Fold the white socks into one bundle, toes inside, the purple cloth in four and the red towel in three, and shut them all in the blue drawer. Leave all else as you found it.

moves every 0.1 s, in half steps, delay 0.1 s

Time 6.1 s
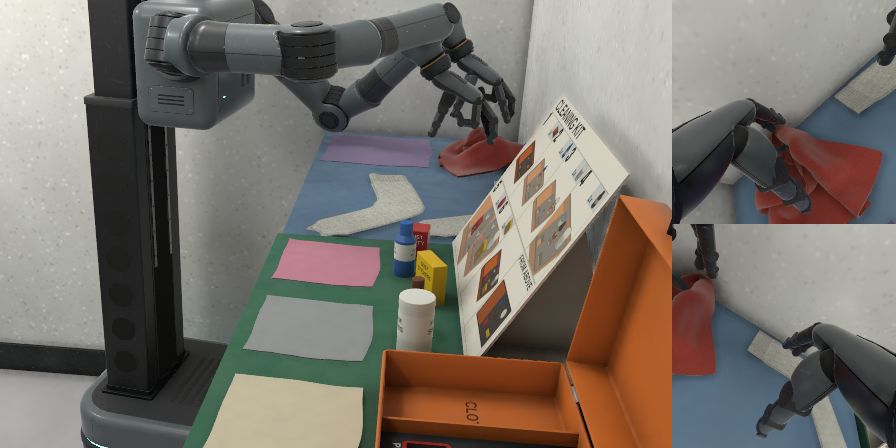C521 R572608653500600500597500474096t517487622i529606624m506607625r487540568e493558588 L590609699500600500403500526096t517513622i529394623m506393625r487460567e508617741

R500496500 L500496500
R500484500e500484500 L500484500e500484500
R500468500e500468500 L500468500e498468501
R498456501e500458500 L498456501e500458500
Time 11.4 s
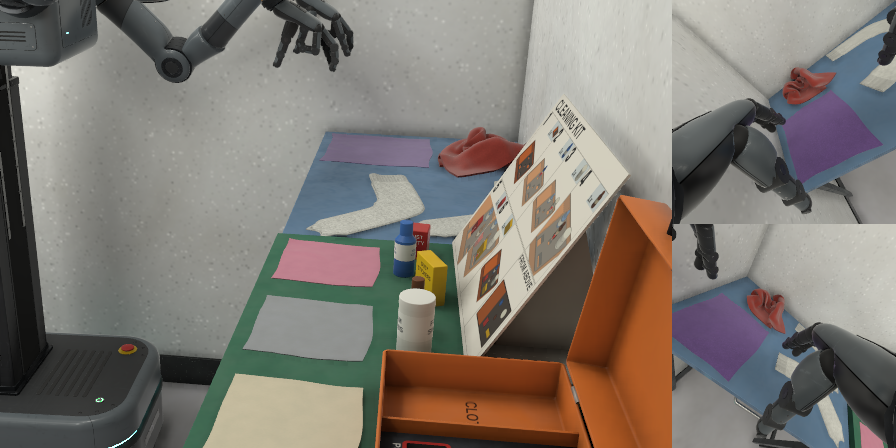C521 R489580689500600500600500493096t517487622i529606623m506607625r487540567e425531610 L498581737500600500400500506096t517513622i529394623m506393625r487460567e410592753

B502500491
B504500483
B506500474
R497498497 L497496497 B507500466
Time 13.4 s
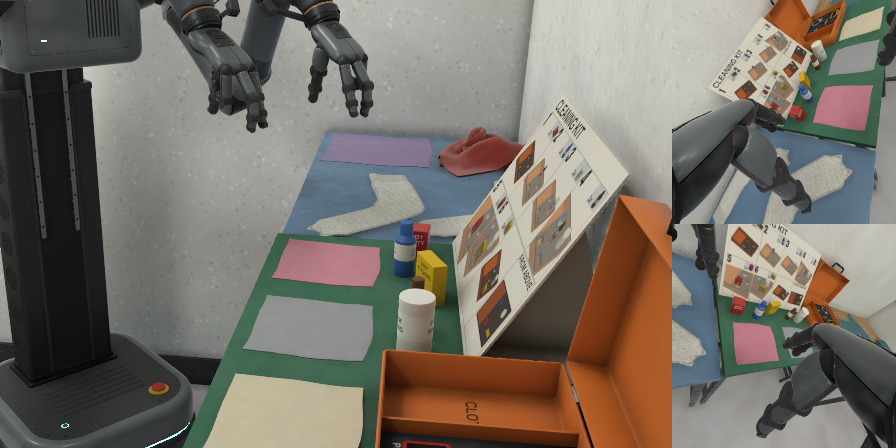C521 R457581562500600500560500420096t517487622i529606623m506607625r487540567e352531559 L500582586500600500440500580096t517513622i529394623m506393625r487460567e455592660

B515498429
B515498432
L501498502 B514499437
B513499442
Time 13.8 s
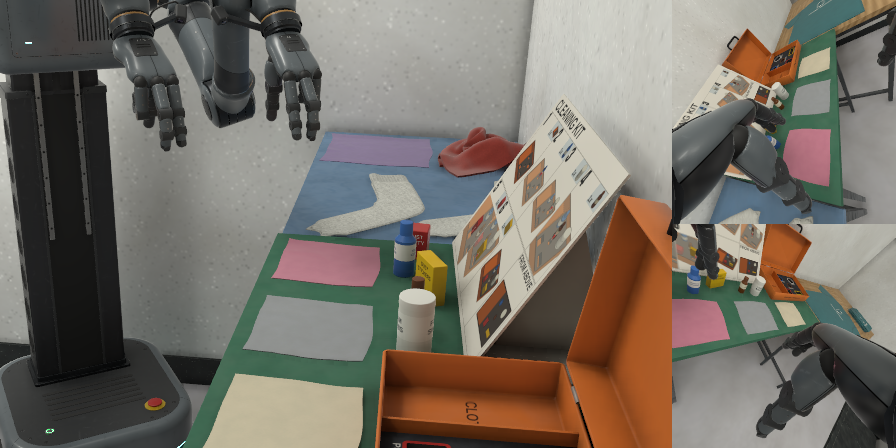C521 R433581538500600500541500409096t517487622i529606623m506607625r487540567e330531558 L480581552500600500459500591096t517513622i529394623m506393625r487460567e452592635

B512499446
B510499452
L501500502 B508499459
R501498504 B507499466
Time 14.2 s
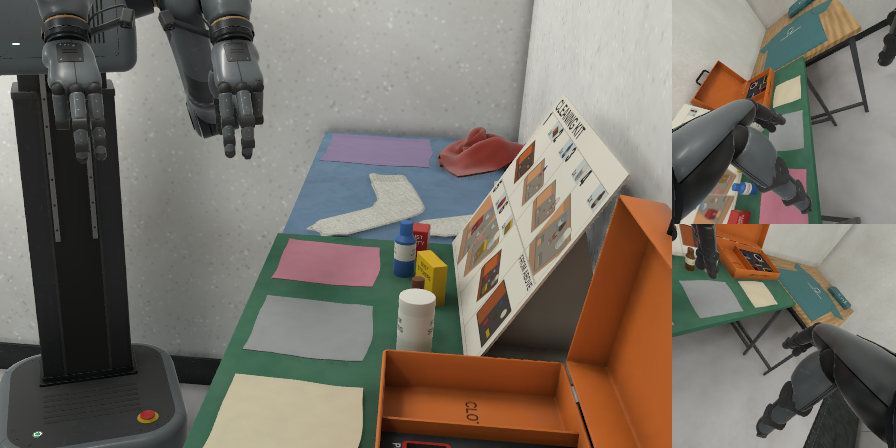C521 R412581524500600500526500404096t517487622i529606623m506607625r487540567e315531560 L461581530500600500474500596096t517513622i529394623m506393625r487460567e447592618

B506499472
L503498503 B504499480
R503500501 B502499488
hold
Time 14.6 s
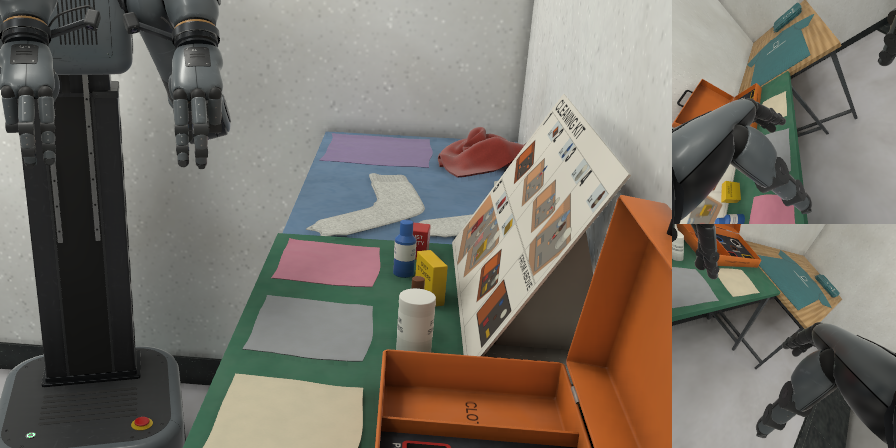C521 R402581518500600500519500402096t517487622i529606623m506607625r487540567e309531562 L452581522500600500481500598096t517513622i529394623m506393625r487460567e444592611

B501499503
B503499511
B506499521
R503502497 L504502499 B508499531
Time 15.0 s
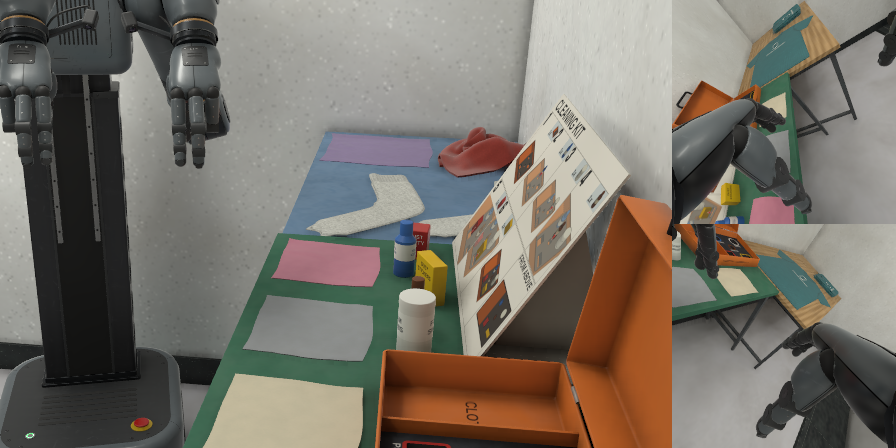C521 R404581519500600500520500402096t517487622i529606623m506607625r487540567e312531559 L454581522500600500480500598096t517513622i529394623m506393625r487460567e446592612

B510500540
R505500502 B512500548
L503500503 B514500554
B516500560
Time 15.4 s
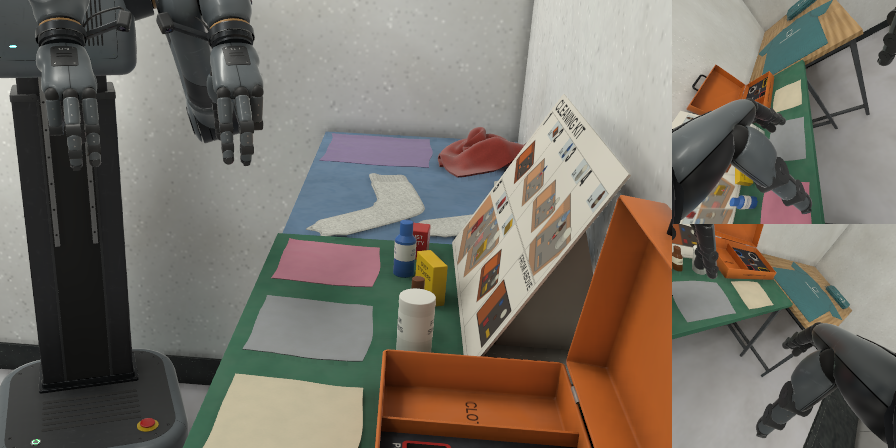C521 R423581519500600500531500405096t517487622i529606623m506607625r487540567e328531548 L471581529500600500469500595096t517513622i529394623m506393625r487460567e454592618

B517500568
R502500499 B518501574
B520501579
R503498503 B522501584
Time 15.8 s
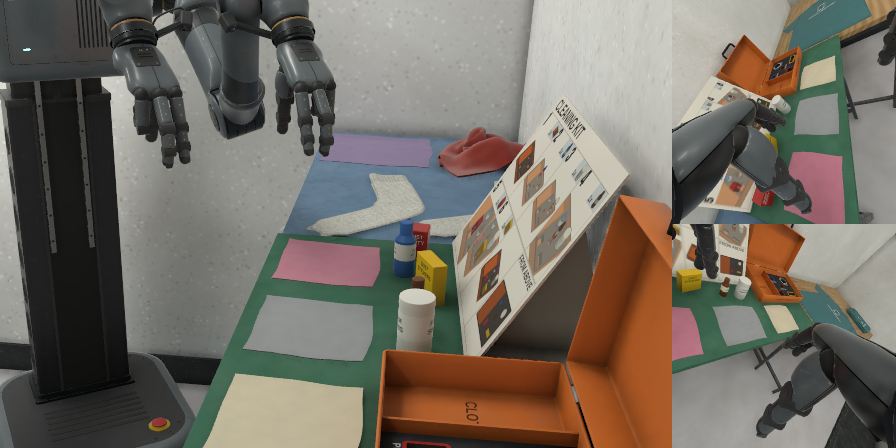C521 R451581525500600500549500413096t517487622i529606623m506607625r487540567e354531535 L497581544500600500451500587096t517513622i529394623m506393625r487460567e464592628

L503500501 B522502587
B523502591
B523502590
B523502590
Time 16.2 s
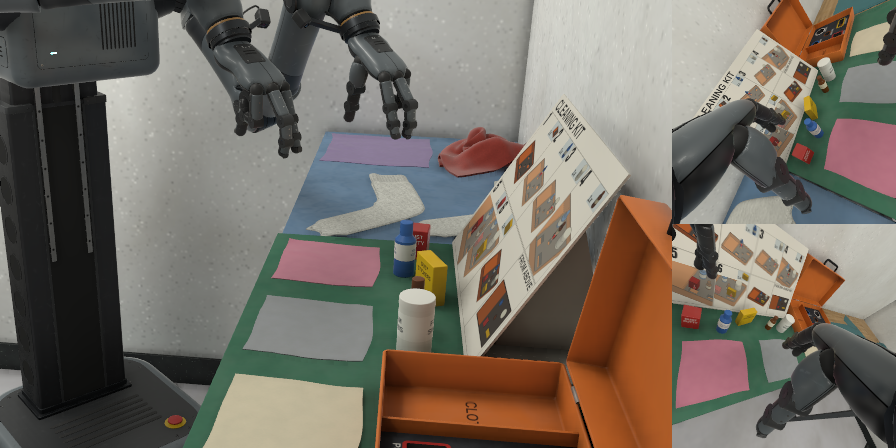C521 R486581540500600500568500427096t517487622i529606623m506607625r487540567e390531527 L526581570500600500432500573096t517513622i529394623m506393625r487460567e473592644

B523502589
B523502587
B522502585
B522503583
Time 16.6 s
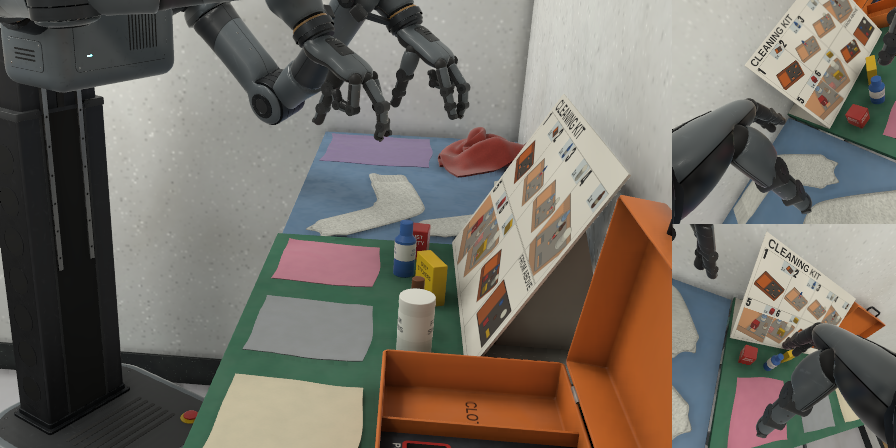C521 R516581565500600500584500446096t517487622i529606623m506607625r487540567e426531527 L548581603500600500416500554096t517513622i529394623m506393625r487460567e478592661

B521502579
B519502572
B518502567
B516502561
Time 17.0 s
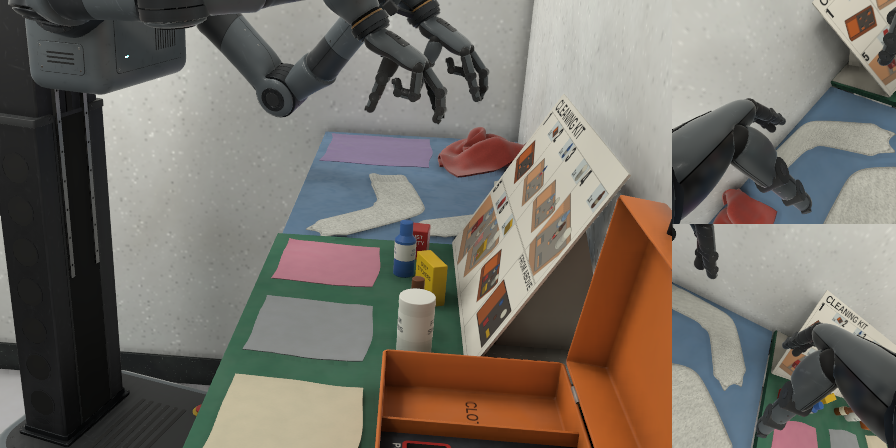C521 R538581593500600500594500467096t517487622i529606623m506607625r487540567e457531535 L560582637500600500406500533096t517513622i529394623m506393625r487460567e479592678

L497498499 B514502552
R499500498 B513502545
B511502537
R499500496 L499500496 B509501528
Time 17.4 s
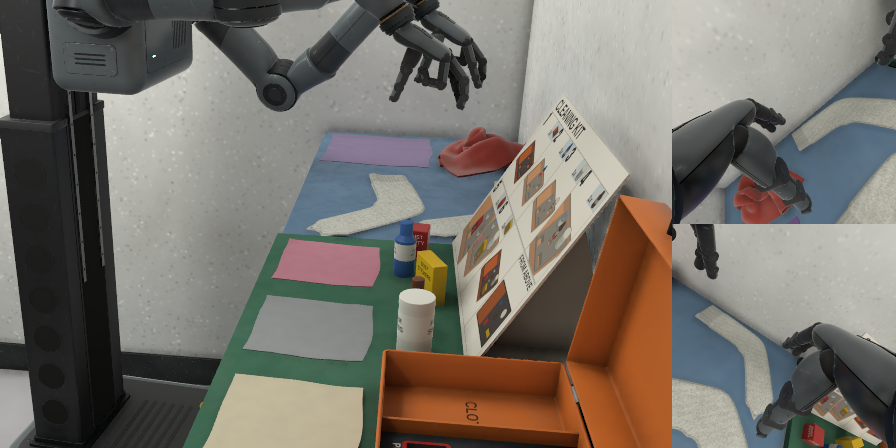C521 R549581614500600500598500482096t517487622i529606623m506607625r487540567e477531544 L564581662500600500402500518096t517513622i529394623m506393625r487460567e477592688

B506501520
R497498497 L499498496 B504501512
R497498497 L499498496 B502501506
hold
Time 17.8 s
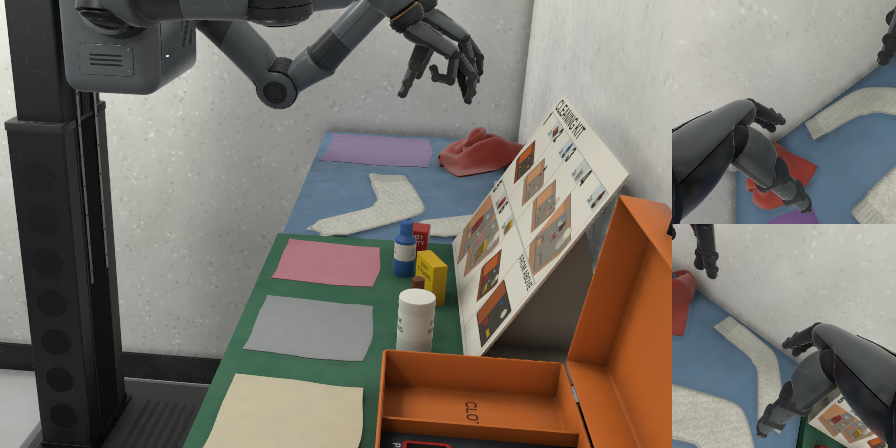C521 R552581622500600500599500487096t517487622i529606623m506607625r487540567e482531547 L564581670500600500401500513096t517513622i529394623m506393625r487460567e477592691

hold
hold
hold
L500506500499504498500t500498501i500502501m500502500 B500500500
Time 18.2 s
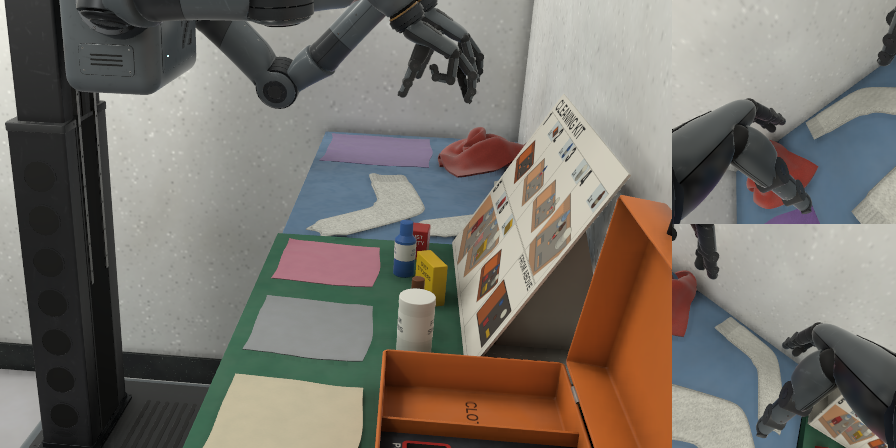C521 R552581622500600500599500487096t517487622i529606623m506607625r487540567e482531547 L564581670500600500401500513096t517513622i529394623m506393625r487460567e477592691

L502516499500508494500t500493502i499507501m500508500
L504528499498514488500t500489502i499511501m500512500
L504538499497520484500t500490501i499512500m500512500
L506546498493524481500t500488500i499511500m500512500
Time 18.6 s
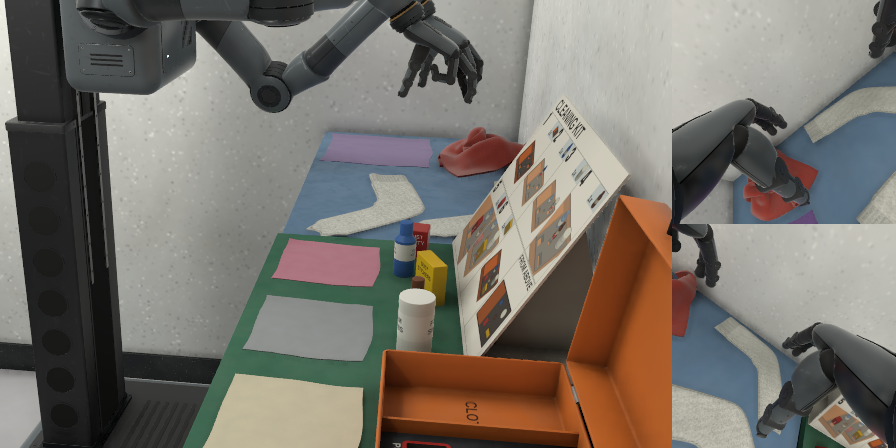C521 R552581622500600500599500487096t517487622i529606623m506607625r487540567e482531547 L565587669508600499403508523081t517503624i528405625m506404625r487460567e471596693

L506550498493526479500t500490500i499512500m500512500
L506552498493526479500t500490500i499505500m500510500
L508552497491526480500t500495500i500505500m500505500
L508552499491526480500t500497500i500503500m500503500
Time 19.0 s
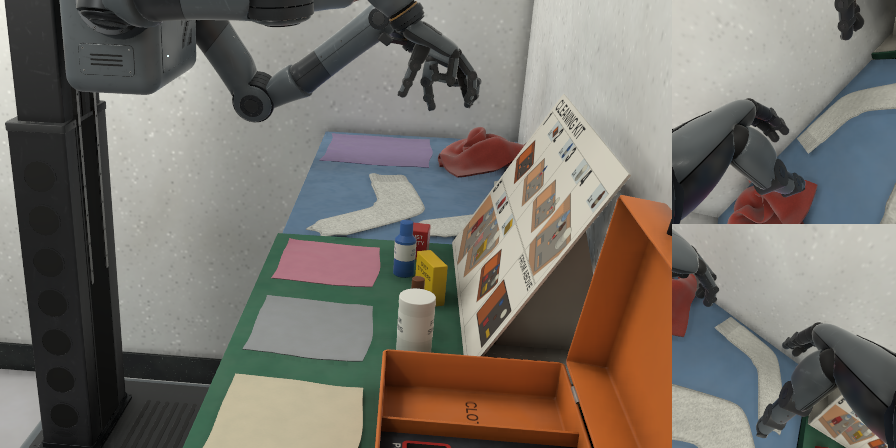C521 R552581622500600500599500487096t517487622i529606623m506607625r487540567e482531547 L567598668522597490412524541059t517492624i527415625m506416625r487460567e461602697

L506554500489526481500t500497500
L506552500488526483500m500502500r500500499
L508550499488526483500t500488499i500506500m500507499r500500497
L509548501488524483500t500499500i500501500m500501500r500501500
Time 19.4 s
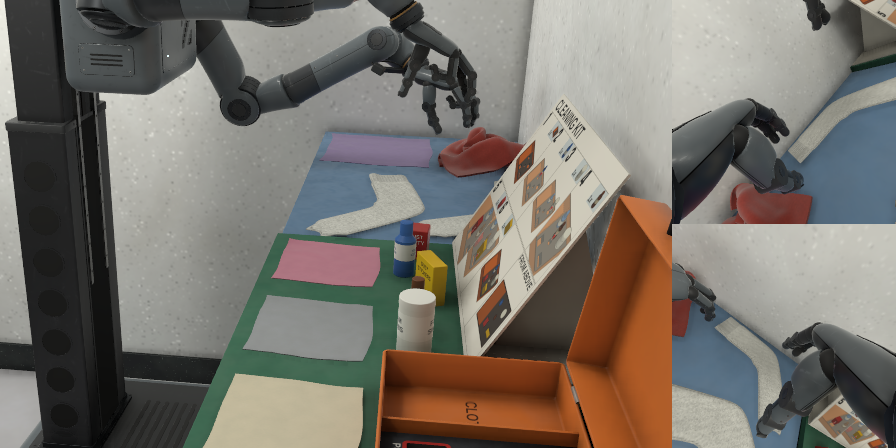C521 R552581622500600500599500487096t517487622i529606623m506607625r487540567e482531547 L569610668532592476426540555052t517487624i527419625m506419624r487460566e455604701

L506544500488522485500i500499500m500499500r500500501
L504532501490516491500
L503520501494508494500m500498500
L500508500497504497500
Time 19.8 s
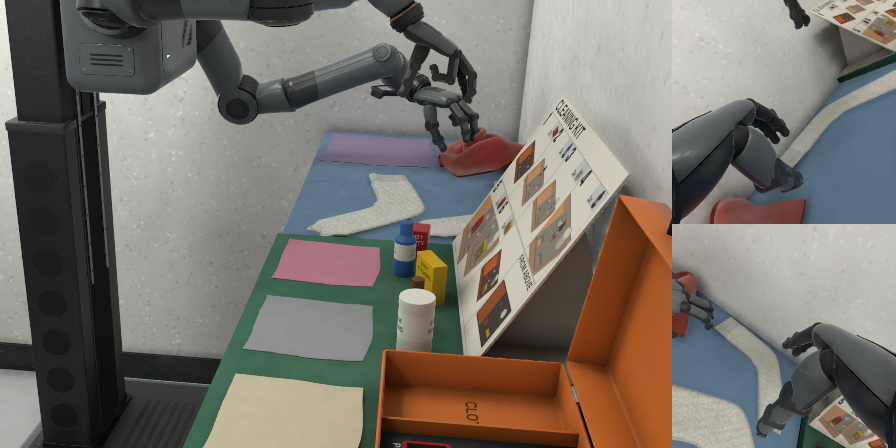C521 R552581622500600500599500487096t517487622i529606623m506607625r487540567e482531547 L571617668536587466437549560053t517488624i527418625m506419624r487460567e454604703

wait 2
L500500500
hold
R498502505503500501500
R492508513510502503500
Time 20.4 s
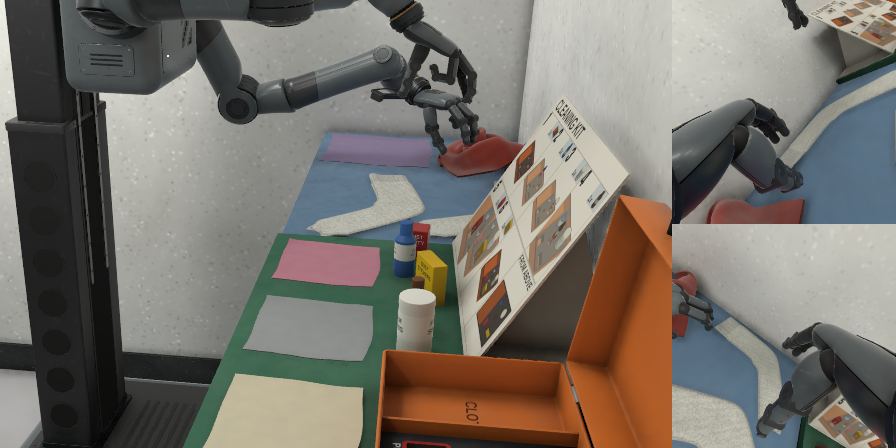C521 R552581622500600500599500487096t517487622i529606623m506607625r487540567e482531547 L571617668536587466437550560054t517488624i527418625m506418624r487460567e454604703

R486514526522504507500e499510496
R479520541532504512500e498520494
R472522554542508517500e499526492
R464520568554514521500e495534491
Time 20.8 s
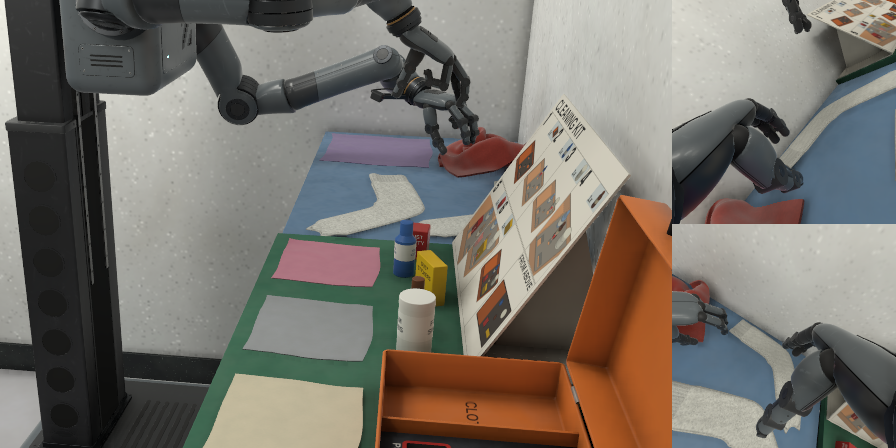C521 R548584630493598519598510485096t517487622i529606623m506607625r487540567e482535546 L571617668536587466437550560054t517488624i527418625m506418624r487460567e454604703

R459512576565518528500e494540489 Le499502498
R459500582574524536500e492544488
R463486581581532544500e490552489
R470466576589540554500e485554486
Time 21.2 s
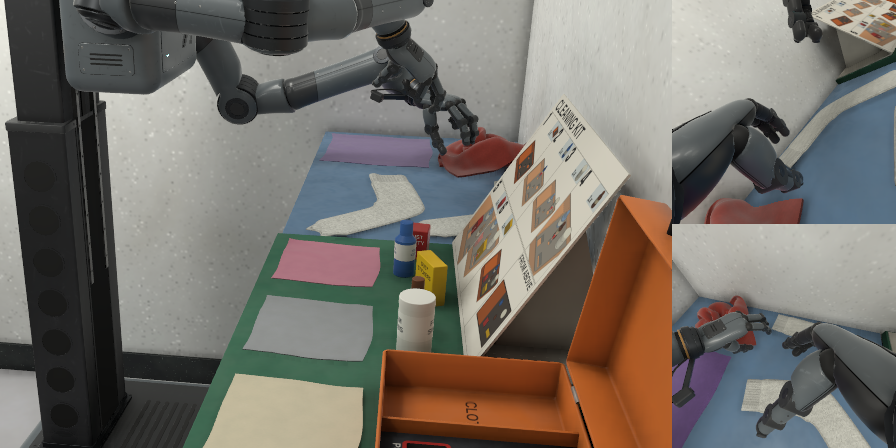C521 R539585649480573566590541482096t517487622i529606623m506607625r487540567e481544544 L571617667536587466437550560054t517488624i527418625m506418624r487460567e454605703

R483452565597548564500e480562486
R504440543600554573500e476566485
R527434518603560582500e473568488
R548434492606564590500e467572490
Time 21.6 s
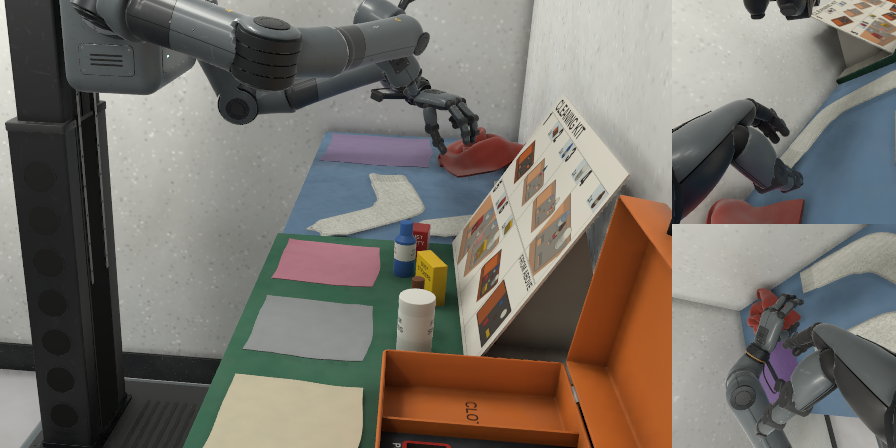C521 R538571663495501600552586502096t517487622i529606623m506607625r487540567e476558542 L571617668536587466437550560054t517488624i527418625m506418624r487460567e454604703

R560440471607562594500e465576496
R563444455607554594500e464578506
R559448450606546590500
R553456445602540585500
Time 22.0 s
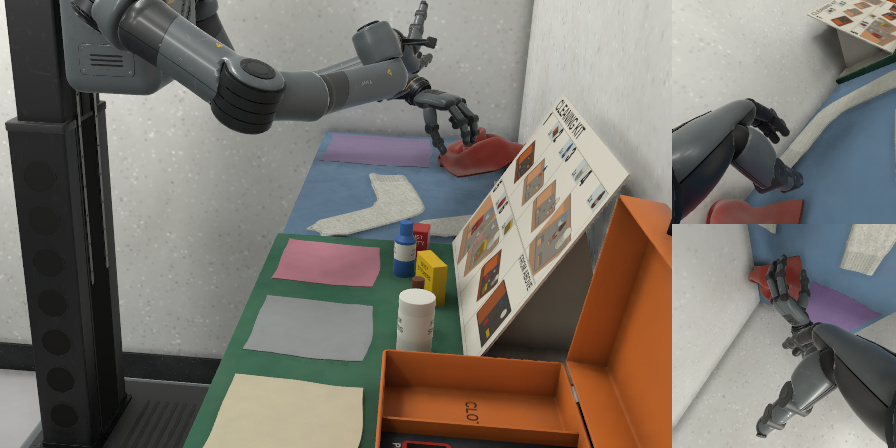C521 R553556654555448565502579562096t517487622i529606623m506607625r487540567e469573543 L571617668536587466437550560054t517488624i527418625m506418624r487460567e454604703

R546472439600534586500
R543500430596532587500e458576542
R542534420594532592500e451576547
R533568408587534597500e446570545
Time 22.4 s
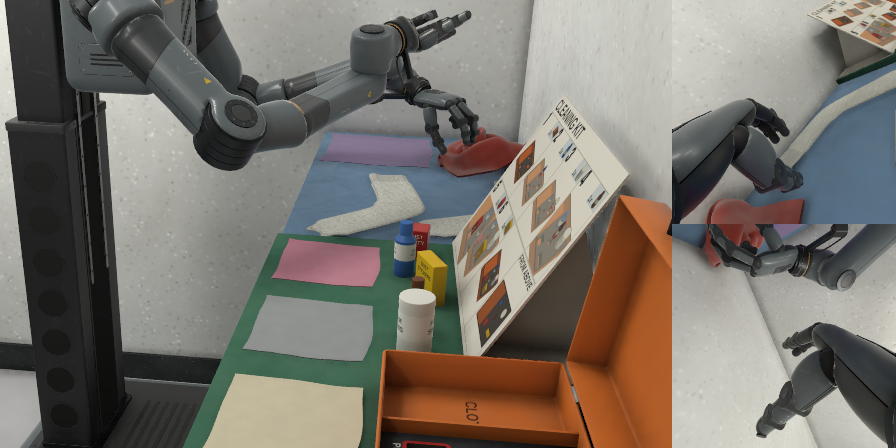C521 R565554639596473511491511599096t517487622i529606623m506607625r487540567e460589551 L571617668536587466437550560054t517488624i527418625m506418624r487460567e454604703

R518586400578538596500e447558538
R498592405563538588500e452544527
R482590411551534580500e459534521
R468586420545532573500
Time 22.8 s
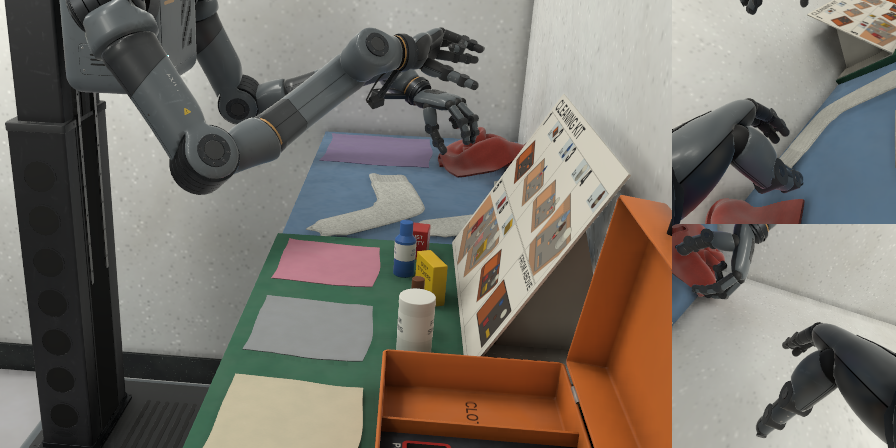C521 R567575617590542488529463588096t517487622i529606623m506607625r487540567e450599556 L571617668536587466437550560054t517488624i527418625m506418624r487460567e454604703

R457582430541530568500
R449574444535528564500
R443566452531524559500e471518514
R442554461527520552500e474516516
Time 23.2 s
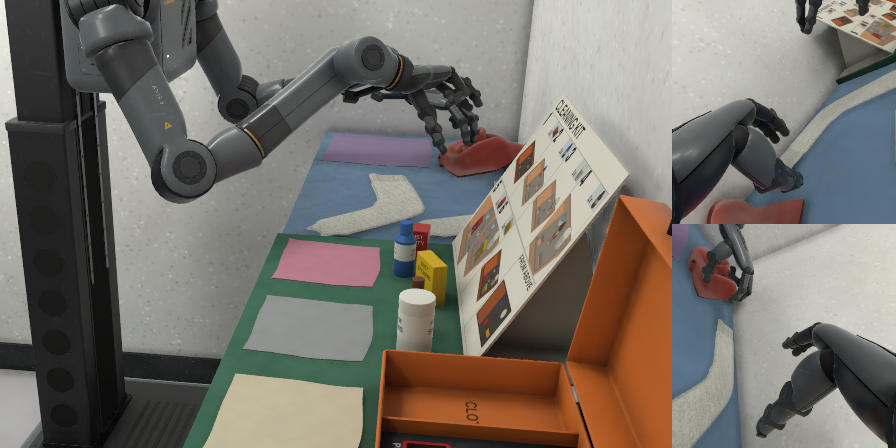C521 R556594602555583492565464567096t517487622i529606623m506607625r487540567e442603558 L571617668536587466437550560054t517488624i527418625m506418624r487460567e454604703

R443544471522516545500
R447536476518514540500
R455528480514512533500
R463520485511510526500
